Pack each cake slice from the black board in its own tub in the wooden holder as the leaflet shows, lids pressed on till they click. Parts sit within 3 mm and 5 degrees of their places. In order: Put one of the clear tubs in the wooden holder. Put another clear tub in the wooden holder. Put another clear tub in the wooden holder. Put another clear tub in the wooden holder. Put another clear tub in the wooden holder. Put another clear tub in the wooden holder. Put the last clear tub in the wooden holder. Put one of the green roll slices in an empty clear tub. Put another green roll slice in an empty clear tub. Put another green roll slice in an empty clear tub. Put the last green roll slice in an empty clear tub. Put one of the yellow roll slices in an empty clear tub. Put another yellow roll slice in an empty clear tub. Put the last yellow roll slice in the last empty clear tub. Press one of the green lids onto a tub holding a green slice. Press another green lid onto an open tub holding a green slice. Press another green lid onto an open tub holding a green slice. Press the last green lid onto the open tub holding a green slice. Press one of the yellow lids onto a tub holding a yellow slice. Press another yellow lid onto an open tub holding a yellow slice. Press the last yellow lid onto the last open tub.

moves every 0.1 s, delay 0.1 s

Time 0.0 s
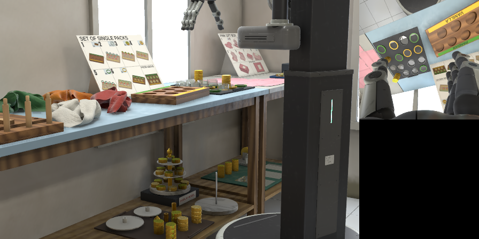C510 R524494820500600500417500444152t500408676i530590678m500590678r470590678e577378751

hold
B505500494
B518500480
B530499467
R499502504 B533499463
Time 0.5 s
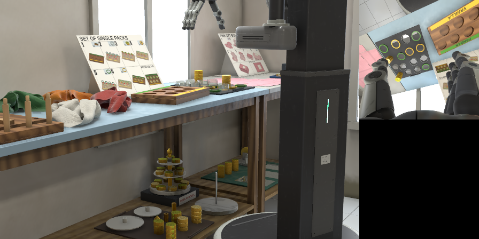C510 R526494831500600500414500449152t500408676i530590678m500590678r470590678e575378759

B525499472
B511500487
hold
hold
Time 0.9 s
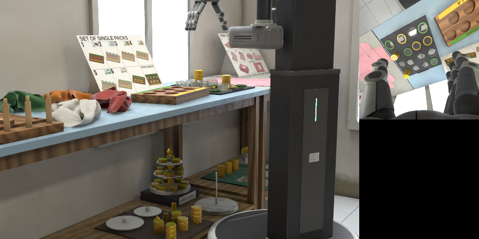C510 R529494840500600500411500454152t500408676i530590678m500590678r470590678e574378766

hold
hold
hold
hold
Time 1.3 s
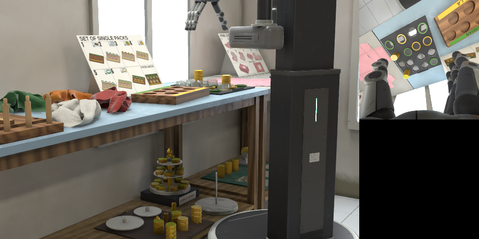C510 R529494840500600500412500453152t500408676i530590678m500590678r470590678e574378766

Ri500503499r500503499
Ri500513494r500513494
Ri500520490r500520490
Ri500528483r500528483
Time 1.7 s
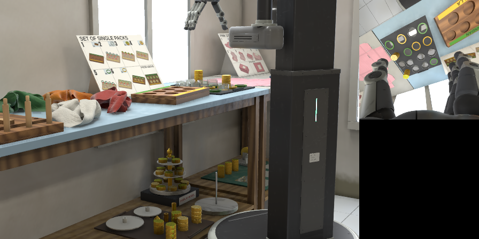C510 R529494840500600500412500453152t500408676i530602673m500590678r470602673e574378766

Ri500521485r500521485
Ri500511491r500511491
Ri500505496r500505496
hold
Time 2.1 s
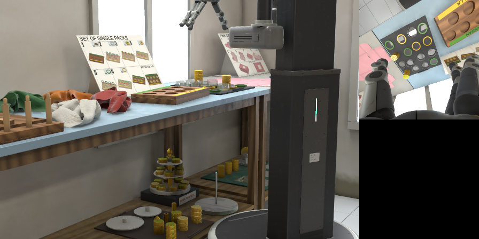C510 R529494840500600500412500453152t500407676i530618663m500590678r470618663e574378766

Rt500501500i500507494m500499500r500507494
R500498500t500509500m500491500
R500494500t500512500m500488500
R496492504500502500500t500511499m500489499
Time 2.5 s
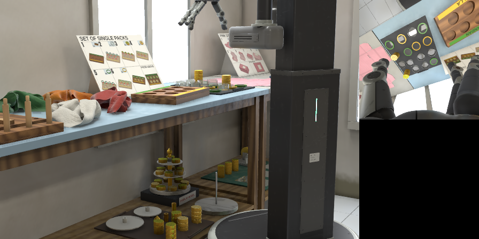C510 R529493840500600500412500453143t500415677i530624657m500581679r470624657e575378766

R491493511500506500500t500509499m500490499
R486502518500509500500t500507500m500489500
R481512523500511500500t500507500m500488500
R480522523500511500500t500507500m500488500
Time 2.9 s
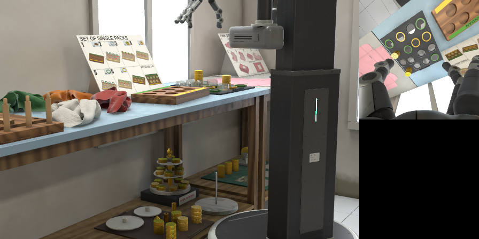C510 R523493848500600500406500465119t500425676i530625657m500568678r470625657e569381772

R483531521500510500500t500507500m500488500
R487537517500508500500t500508500m500488500
R491541513501506501500t500508499m500495500
R493542509501505501500t500509499m500495500
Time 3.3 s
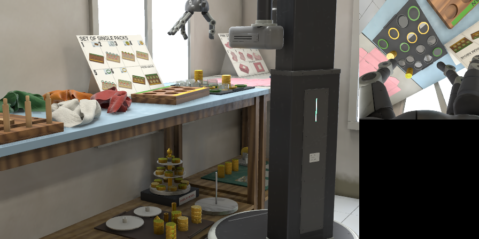C510 R516509855501600499403500478098t500433676i530625657m500555678r470625657e560389784

R495543507501503501500t500509500m500496500
R496543506501502501500t500509500
R497544504501502501500t500501500m500499500
R498542503t500505500i500498501m500487499r500498501
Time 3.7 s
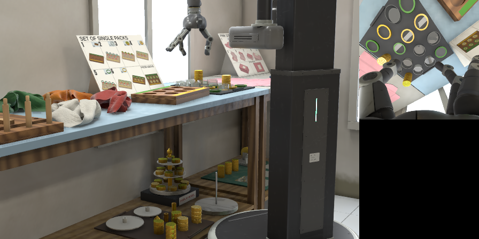C510 R514529858500600499402500482086t500442676i530625657m500551678r470625657e554397793

R499540502501501500500t500501500i500500499m500499500r500500499
R500535501t500504500i500501499r500501499
R500528500t500502500m500502500
R501520500t500504500m500503500
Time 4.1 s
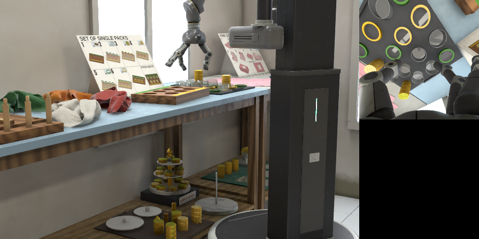C510 R514544859501600500401501483081t500444676i530625656m500549678r470625656e550405799

R501513499
R500507500m500502500
hold
R500500500
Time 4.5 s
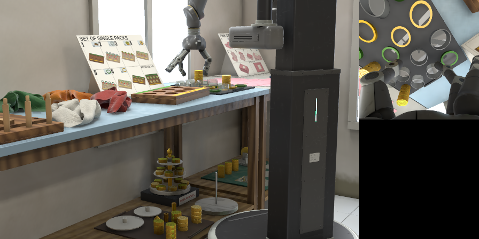C510 R514548859500600500401500483080t500447676i530625657m500550678r470625657e549407801

hold
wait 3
R500508500t500505500m500495500e495504501
R500515499
R500519499t500505500m500495500
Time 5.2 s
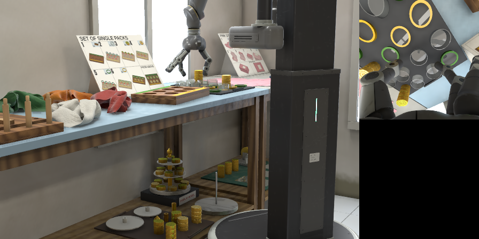C510 R514550859500600500401500483076t500448676i530625657m500548678r470625657e547409802

R500519500t500505500m500495500
R500516500t500505500m500495500
R500510500t500505500m500495500
R501505500t500505500m500495500
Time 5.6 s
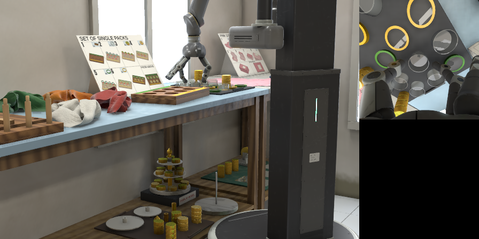C510 R514558859500600500401500483065t500454676i530625657m500543678r470625657e546413804

R501502500t500505500m500495500
R500501500t500505500m500495500
Rt500505500m500495500
Rt500505500m500495500
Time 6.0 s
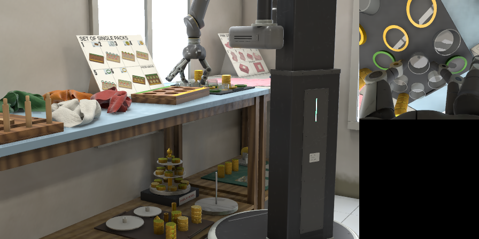C510 R514559859500600500401500483054t500459676i530625657m500537678r470625657e546413805

R500499500t500501500m500499500
R500494500t500504499i500498502m500494499r500498502
R500488499t500507498i500493506m500488497r500493506
R498479494t500510498m500484496
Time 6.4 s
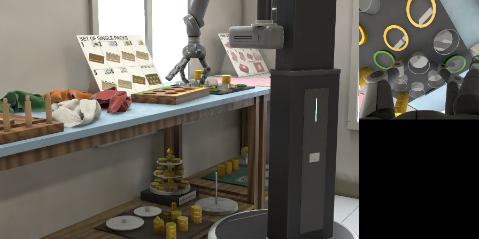C510 R514556858500600500401500483051t500461676i530623659m500536678r470623659e546412803

R494473486i500493506r500493506
R488475472500501500500t500510498i500492506m500484496r500492506
R483481460i500492506r500492506
R480488454i500492506r500492506
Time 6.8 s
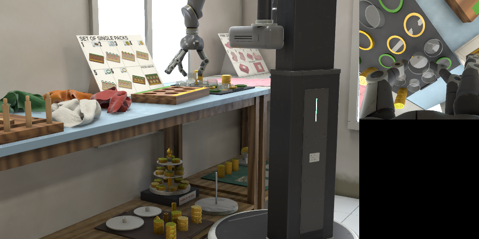C510 R509546847500600501401500484050t500461676i530613667m500535678r470613666e547402793

R479494452499501500500i500492505r500492505
R479498451
R479499451i500497502r500497502
R479500450500501499500i500496502r500496502
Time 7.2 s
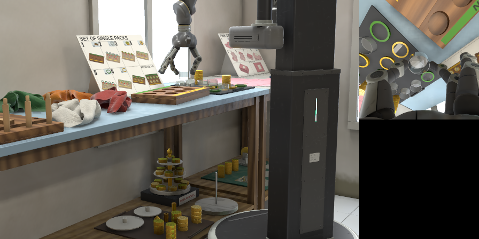C510 R499544825500600500401500485050t500461676i530606671m500535678r470606671e543397782

R479500451e486495471
R479500451499501500500e488496472
R479500451i500497501r500497501
R479500451i500496502r500496502
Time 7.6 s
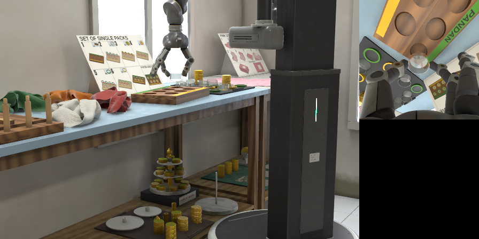C510 R490544803500600500401500487050t500461676i530601674m500535678r470601674e537395769

R478500451
R479500451500501500500i500496502r500496502
R479500451
R479500450
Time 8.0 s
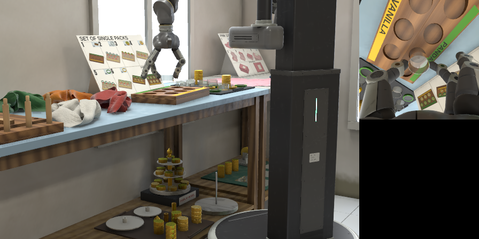C510 R480544781500600500401500488050t500461676i530597676m500535678r470597676e533395757

R479500451499501501500
R479500451
R480500453500501500500
R483502459
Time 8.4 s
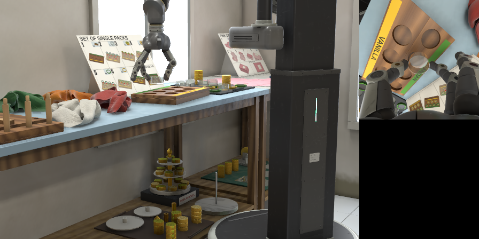C510 R471545759500600500401500489050t500461676i530596676m500535678r470596676e529396746

R486504467
R491507480
R496508490
R498506496
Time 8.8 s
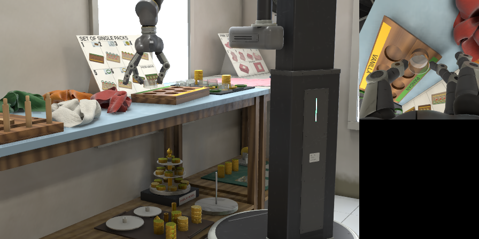C510 R467547749500600500401500489050t500461676i530596676m500535678r470596676e525399741

R500502499
hold
hold
hold
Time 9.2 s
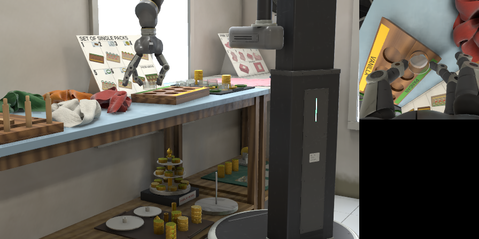C510 R467548748500600500401500489050t500461676i530596676m500535678r470596676e525399741

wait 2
R500505501
R499510502
R499513502
R500513501
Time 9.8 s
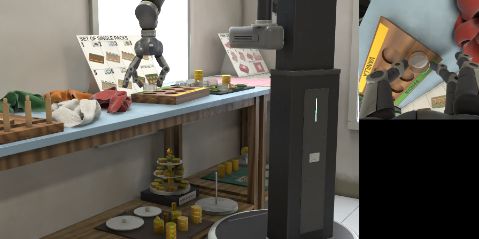C510 R467550749500600500401500489050t500461676i530596676m500535678r470596676e524401741

R501509500
R500505500
R500503500
hold
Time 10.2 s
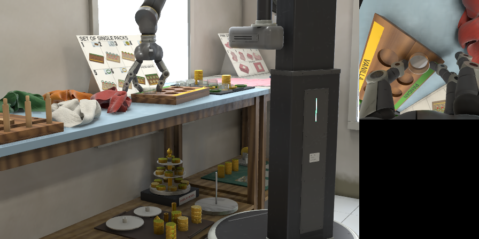C510 R467555749500600500401500489050t500461676i530596676m500535678r470596676e521403742

hold
hold
R500500500t500505499m500492498
R500501500t500501500m500499500
Rt500498500m500501500
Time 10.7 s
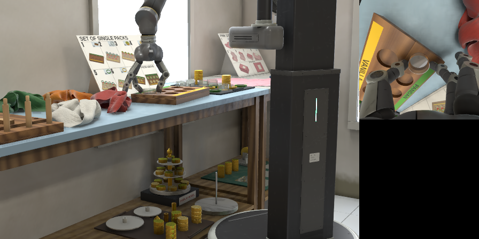C510 R466555749500600500401500489051t500461676i530596676m500536678r470596676e521404742

Rt500497500m500502500
R500498500t500496500m500503500
R500496500t500492500i500508496m500509500r500508496
R501492501t500489500i500517490m500513500r500517490
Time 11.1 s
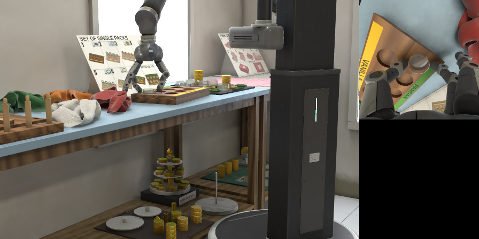C510 R466554749500600500401500489059t500457676i530597675m500540678r470597675e521403742

R501488501i500517490r500517490
R500484500i500516489r500516489e508491495
R501481501500501500500t500497500i500513490r500513490
R507482509i500510492r500510492
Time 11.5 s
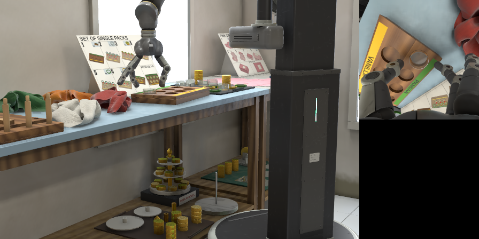C510 R467548749500600500401500490078t500448676i530618663m500550678r470618663e525399740

R514483519
R521487531i500503497r500503497
R527492538
R530496542500501499500
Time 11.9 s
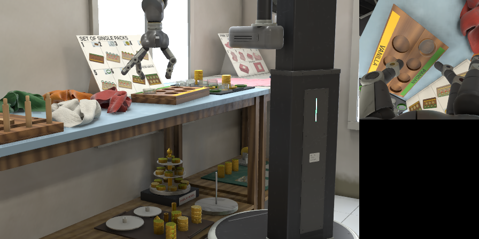C510 R475542762500600500400499490079t500448676i530624658m500550678r470624658e533393747

R530498544
R529500545
R528500545500501500500
R528500545
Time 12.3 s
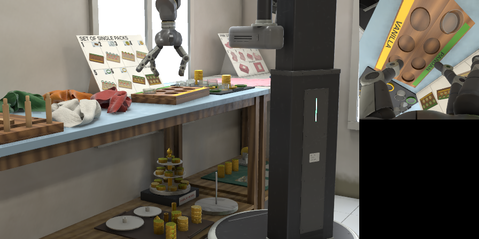C510 R488541782500600500400500491079t500448676i530624657m500550678r470624657e539390758

R527500545
R527500545500501499500
R526500546
R524500547501501500500e508502519
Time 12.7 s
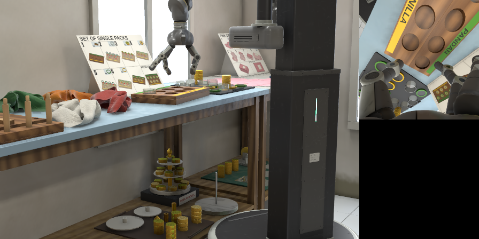C510 R500541802500600499400500492079t500448676i530624657m500550678r470624657e544390769

R523500548501502500500
R522500548
R521500549
R518500550500501500500
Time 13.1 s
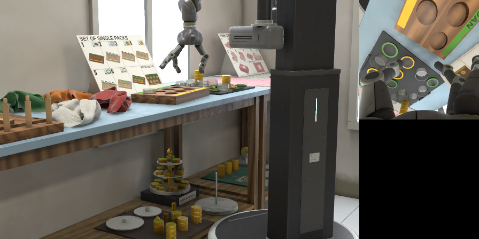C510 R510541824500600500400500494079t500448676i530624657m500550678r470624657e548392779

R515500550500502500500
R510500552
R505500553501502500500
R497500552501502500500
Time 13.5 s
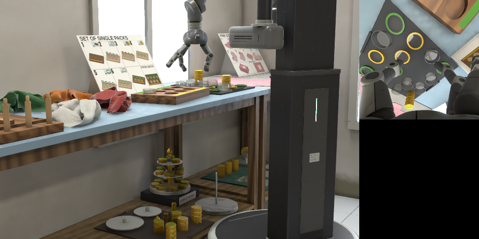C510 R515541847500600499400500496079t500448676i530624657m500550678r470624657e550399791

R488500549501502500500
R477500543501502500500
R468502536501502500500e481528515
R466507524e479528511
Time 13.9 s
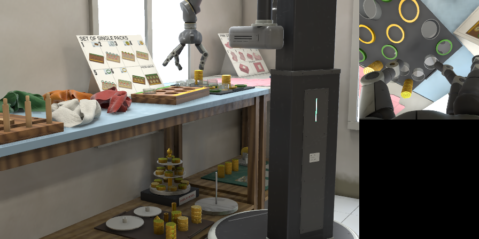C510 R506542867501600499400501500079t500448676i530624657m500550678r470624657e544410800

R471513513e483524508
R483514506501501501500e489517506
R493511502
R498506500
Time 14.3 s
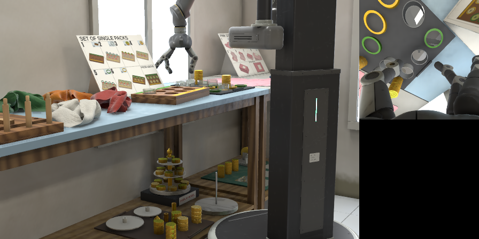C510 R497547870500600500400500501079t500448676i530624657m500550678r470624657e539419803

hold
R500500500
hold
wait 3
R501508500t500505500m500495500
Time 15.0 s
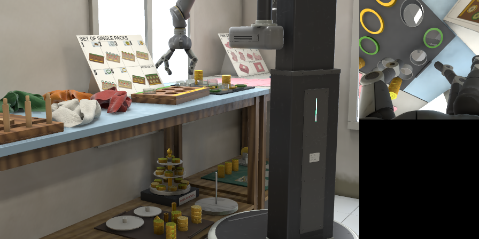C510 R497548870500600500400500501079t500448676i530624657m500550678r470624657e539419803

R501516500
R500520500t500505500m500495500
R500520500t500505500m500495500
R500516500t500505500m500495500
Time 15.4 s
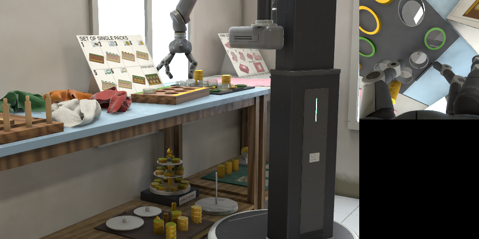C510 R497555870500600500400500501070t500452676i530624657m500546678r470624657e537424806

R500510500t500505500m500495500
R500505500t500505500m500495500
R500503499t500505500m500495500
Rt500505500m500495500
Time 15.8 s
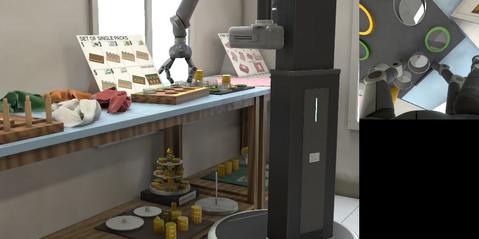C510 R497559871500600500400500501059t500457676i530624657m500540678r470624657e537425807

Rt500505500m500495500
R500500500t500505500m500495500
R500499500t500501500m500499500
R500494500t500504499i500498502m500494499r500498502
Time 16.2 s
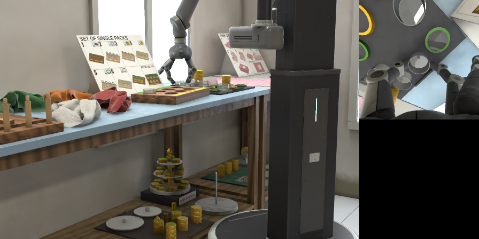C510 R497559870500600500400500501051t500461676i530624657m500536678r470624657e537425807

R501488500t500507498i500494505m500488497r500494505
R502478500t500510498i500493506m500484496r500493506
R505469498i500492506r500492506
R512464489t500510498i500492506m500484496r500492506
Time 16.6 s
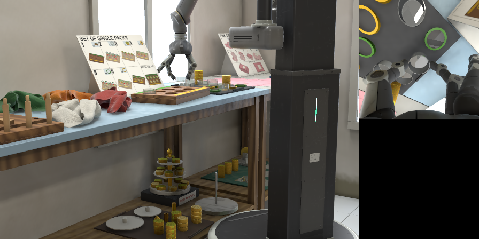C510 R498550870500600500400500501049t500462676i530618663m500535678r470618663e539419804

R517466478i500492506r500492506
R514476464i500492505r500492505
R506488452i500492505r500492505
R498496448i500492505r500492505
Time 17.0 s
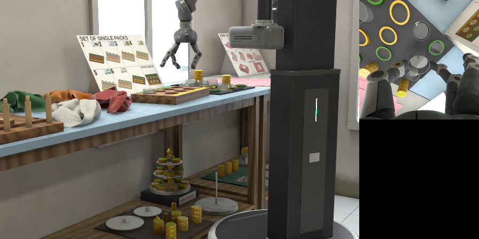C510 R503539855499600501400499501049t500462676i530608669m500535678r470608669e545404793

R493500447i500492505r500492505
R490501448i500492504r500492504e493486472
R487500448i500493503r500493503
R485499449i500494503r500494503
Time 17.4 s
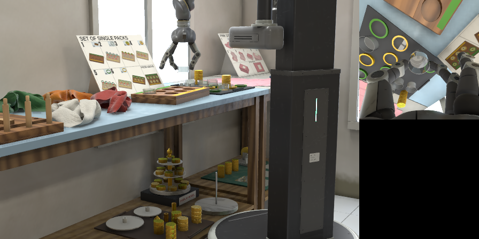C510 R499539832499600501400499501049t500462676i530598675m500535678r470598675e543397781

R485500450
R484500450
R483500450
R482500450
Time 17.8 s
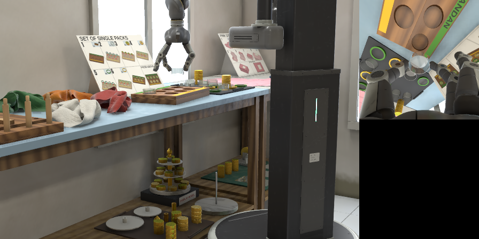C510 R493539812500600501400500501049t500462676i530595676m500535678r470595676e541394772

R482501450
R482502451
R481504451
R480506452499499500500
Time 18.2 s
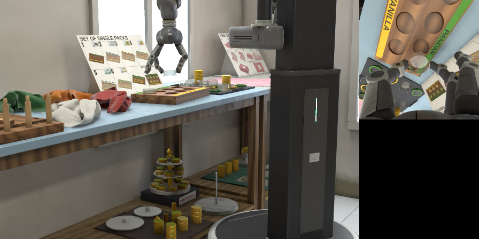C510 R484540787500600501400500501049t500462676i530595677m500535678r470595677e537392759

R481508455
R484511462
R488514470
R493513482e488508489
